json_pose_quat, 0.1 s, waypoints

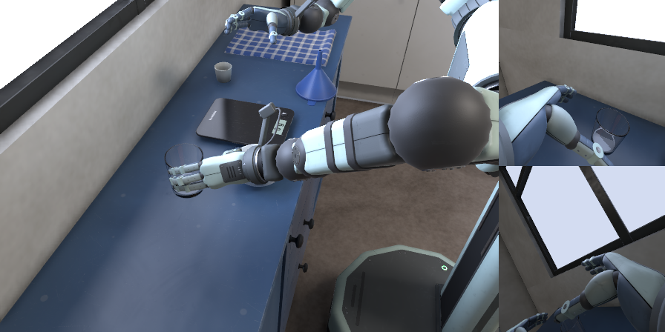R 541 -39 1066, 1 100 -2, 96 0 29, 81, tips 13 -10 103, 18 89 104, 3 90 105, -11 90 102. L 551 245 937, 62 -58 -53, -69 -72 -1, 81, tips 12 28 92, 18 -105 95, 3 -106 95, -11 -106 92. Camera 292 802 1482, 22 -71 -68, -96 -29 -1
{"right": {"position": [0.541, -0.039, 1.066], "rotation": [0.415, -0.430, -0.571, -0.563], "gripper": 0.081, "thumb": [0.013, -0.010, 0.103], "index": [0.018, 0.089, 0.104], "middle": [0.003, 0.090, 0.105], "ring": [-0.011, 0.090, 0.102]}, "left": {"position": [0.551, 0.245, 0.937], "rotation": [0.176, 0.811, -0.329, 0.451], "gripper": 0.081, "thumb": [0.012, 0.028, 0.092], "index": [0.018, -0.105, 0.095], "middle": [0.003, -0.106, 0.095], "ring": [-0.011, -0.106, 0.092]}}

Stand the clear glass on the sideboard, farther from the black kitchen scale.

{"left": {"position": [0.557, 0.242, 0.912], "rotation": [0.191, 0.794, -0.324, 0.478], "thumb": [0.012, 0.018, 0.099], "index": [0.018, -0.096, 0.100], "middle": [0.003, -0.097, 0.101], "ring": [-0.011, -0.097, 0.098]}}
